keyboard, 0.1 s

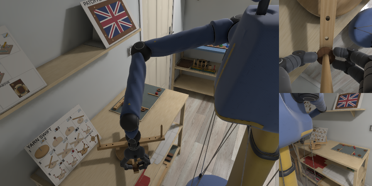R -66 1019 713, -1 100 2, 99 0 15, 31, tips 0 -29 159, 15 25 160, -15 26 159. Base. Camera 1112, -2 58 82, 100 4 0

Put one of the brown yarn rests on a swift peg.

> x4 thumb 0 -2 1 index 0 2 2 middle 0 1 1
